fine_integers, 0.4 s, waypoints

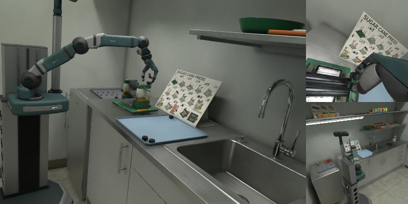R 337 613 1102, -11 -23 -97, 42 87 -25, 23, tips 15 21 124, 16 75 126, 6 44 74. Base. Camera 1587 -317 1371, -76 60 -25, 59 80 12
33654,61254,110232,-6749,-29889,3814,2300,1546,2106,12389,1561,7463,12586,645,4351,7387,0,0,0

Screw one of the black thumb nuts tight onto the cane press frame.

34818,60664,110247,-7049,-29793,3805,2053,1462,2129,12391,1518,6964,12499,643,4362,7377,3,0,-3
